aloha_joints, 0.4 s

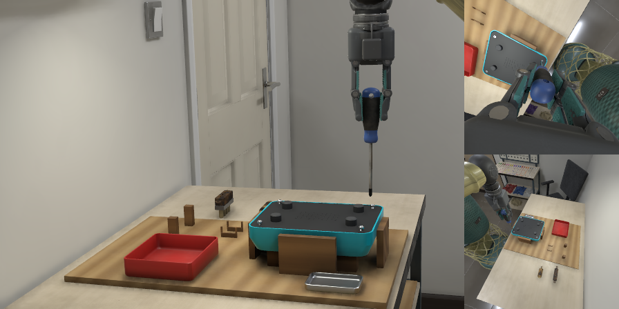R joints 136 36 76 122 -52 -84 -17, 499 -27 1127, 0 0 -100, -99 -12 0, 31. Torso joints 530. Base. Camera 394 1362 1339, 25 -95 -20, -97 -25 -4
[2.368, 0.620, 1.330, 2.134, -0.900, -1.458, -0.295, 0.27, 0.530, 0.000, 0.000, 0.000]

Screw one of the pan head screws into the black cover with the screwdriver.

[2.219, 0.640, 1.501, 2.130, -0.961, -1.567, -1.123, 0.00, 0.528, 0.000, 0.000, 0.000]
